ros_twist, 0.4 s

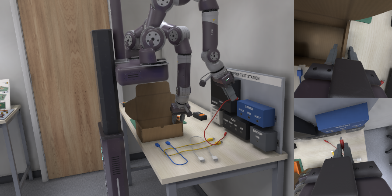R 398 -258 248, 46 0 -89, -1 -100 -1, 11. L 236 34 71, 0 48 -88, 100 -1 -1, 36. Base. Camera -247 -1296 540, 22 95 -22, 97 -25 -7

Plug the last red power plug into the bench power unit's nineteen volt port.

right_twist: {linear: {x: 0.000, y: 0.000, z: 0.000}, angular: {x: 0.00, y: 0.00, z: 0.00}}
right_gripper: {position: 0.000}
left_twist: {linear: {x: 0.001, y: 0.000, z: 0.014}, angular: {x: 0.00, y: 0.00, z: 0.00}}
left_gripper: {position: 0.036}
cmd_vel: {linear: {x: 0.000, y: 0.000}, angular: {z: 0.000}}
